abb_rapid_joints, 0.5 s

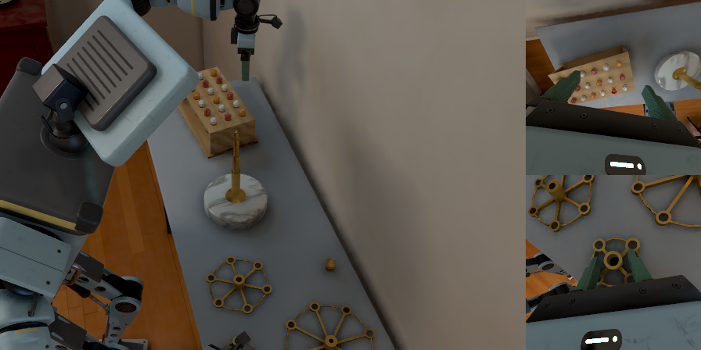R joints 79 66 -80 113 84 -37 -26, 462 -218 24, 26 59 -77, 91 -42 -1, 50. L joints 13 110 13 90 110 -88 5, 432 562 281, 1 0 -100, 0 -100 0, 110. Torso joints 404. Base. Camera 481 -730 1220, 1 67 -74, 100 3 5
T_ROB_R: MoveAbsJ [79.2,65.9,-79.6,113.2,83.9,-36.6,-26.4], vmax, fine, tool0;
T_ROB_R: g_MoveTo 49.6;
T_ROB_L: MoveAbsJ [12.8,110.4,13.4,90.4,109.9,-87.9,5.1], vmax, fine, tool0;
T_ROB_L: g_MoveTo 110.0;
Set_torso [404.0];
Set_base [0.0,0.0,0.0];

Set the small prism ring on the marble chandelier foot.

T_ROB_R: MoveAbsJ [79.3,66.0,-79.5,113.4,84.0,-36.8,-26.4], vmax, fine, tool0;
T_ROB_R: g_MoveTo 0.4;
Set_base [0.0,-0.2,0.0];
